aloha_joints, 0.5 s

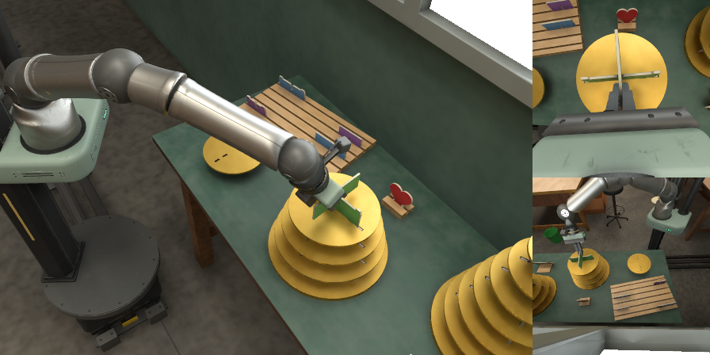R joints 37 59 17 51 13 61 -75, 723 -285 217, 37 29 -88, 63 -77 1, 4. Torso joints 493. Base. Camera 563 -940 1054, 2 65 -76, 100 -3 0
[0.650, 1.027, 0.295, 0.885, 0.230, 1.068, -1.300, 0.04, 0.493, 0.000, 0.000, 0.000]

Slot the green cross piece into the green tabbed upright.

[0.652, 1.048, 0.295, 0.900, 0.229, 1.036, -1.312, 0.00, 0.493, 0.000, 0.000, 0.000]
